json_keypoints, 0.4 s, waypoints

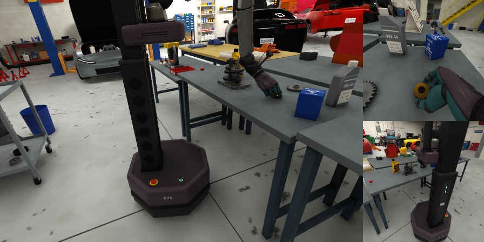R 604 -78 684, 53 6 -85, 11 -99 0, 24, tips 16 20 124, 15 73 125, 7 43 67, -10 40 59, -21 39 54. Base. Camera 113 -984 1059, 0 88 -47, 100 -3 -7
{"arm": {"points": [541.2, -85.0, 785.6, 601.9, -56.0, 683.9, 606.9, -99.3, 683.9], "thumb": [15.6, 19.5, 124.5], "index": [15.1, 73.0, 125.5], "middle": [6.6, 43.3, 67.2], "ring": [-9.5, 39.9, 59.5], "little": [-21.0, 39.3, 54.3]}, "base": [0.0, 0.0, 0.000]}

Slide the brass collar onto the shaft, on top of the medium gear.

{"arm": {"points": [541.9, -85.4, 797.1, 602.9, -63.9, 695.0, 606.5, -92.3, 695.2], "thumb": [15.5, 27.6, 123.4], "index": [15.9, 66.1, 124.4], "middle": [6.6, 44.3, 64.7], "ring": [-10.1, 42.5, 57.3], "little": [-21.4, 41.1, 52.0]}, "base": [-0.2, 0.3, 0.000]}
